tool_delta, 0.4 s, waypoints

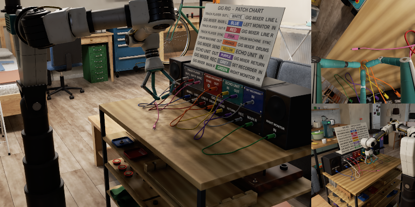R 11 483 1454, 15 94 -31, 71 12 70, 16, tips 0 -15 167, 13 7 168, -12 7 167. Base. Camera 569, -1 31 95, 100 2 0

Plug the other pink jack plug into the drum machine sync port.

R510465549517509548501t500500500i500500500m499500500 B500500500
